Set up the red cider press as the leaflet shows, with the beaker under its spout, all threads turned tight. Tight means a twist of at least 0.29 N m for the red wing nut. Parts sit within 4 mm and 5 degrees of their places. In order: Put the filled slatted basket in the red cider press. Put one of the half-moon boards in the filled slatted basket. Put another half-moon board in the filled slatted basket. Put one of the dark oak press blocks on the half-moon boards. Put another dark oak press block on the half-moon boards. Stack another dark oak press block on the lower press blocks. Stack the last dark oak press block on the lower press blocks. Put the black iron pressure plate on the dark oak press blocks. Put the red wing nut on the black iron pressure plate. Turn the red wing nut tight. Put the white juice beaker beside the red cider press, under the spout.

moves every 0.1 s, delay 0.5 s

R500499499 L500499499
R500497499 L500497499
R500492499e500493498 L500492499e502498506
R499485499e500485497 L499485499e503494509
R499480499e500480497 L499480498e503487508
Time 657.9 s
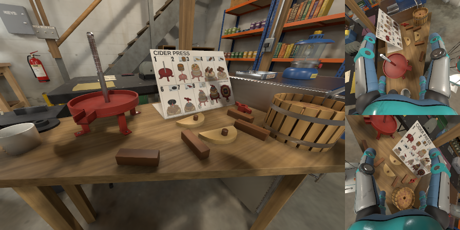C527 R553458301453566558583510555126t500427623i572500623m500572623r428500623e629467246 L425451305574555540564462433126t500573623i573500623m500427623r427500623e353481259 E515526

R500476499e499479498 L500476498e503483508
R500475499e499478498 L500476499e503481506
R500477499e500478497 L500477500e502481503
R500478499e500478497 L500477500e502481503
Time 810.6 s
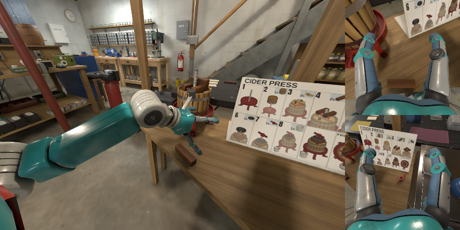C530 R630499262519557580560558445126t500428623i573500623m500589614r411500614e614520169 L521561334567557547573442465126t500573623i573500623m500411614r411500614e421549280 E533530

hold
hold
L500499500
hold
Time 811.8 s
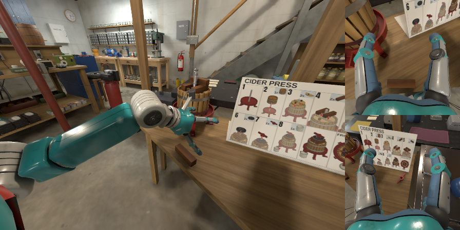C530 R630499262519557580560558445126t500428623i573500623m500589614r411500614e614520169 L520561334567557547573442465126t500573623i573500623m500411614r411500614e421549280 E533530

L498522500
L499518499e498500498
L500513499
L499508500
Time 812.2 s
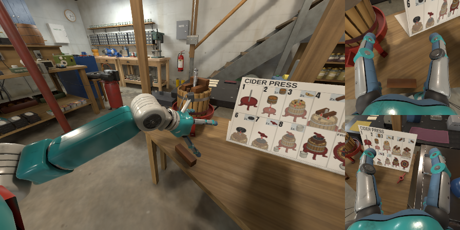C530 R630499262519557580560558445126t500428623i573500623m500589614r411500614e614520169 L519567335568557547573442465126t500573623i573500623m500411614r411500614e419549278 E533530

L500504500
hold
hold
hold
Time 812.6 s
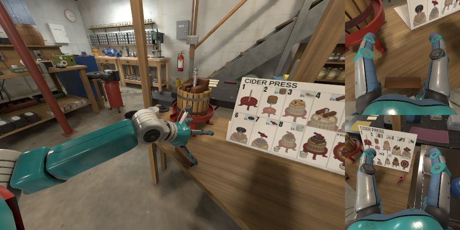C530 R630499262519557580560558445126t500428623i573500623m500589614r411500614e614520169 L519576335568557547573442464126t500573623i573500623m500411614r411500614e418549277 E533530

Lm500511507r511500507
Lm500513507r513500507
Lr512500506
Lm500509504r512500505
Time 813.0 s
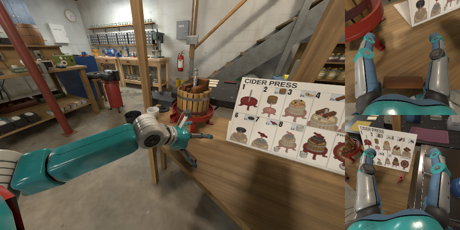C530 R630499262519557580560558445126t500428623i573500623m500589614r411500614e614520169 L519578335568557547573442464126t500573623i573500623m500411614r411500614e418549276 E533530

Lm500513505r514500506
Lm500514506r514500506
Lr514500506
Lr514500505
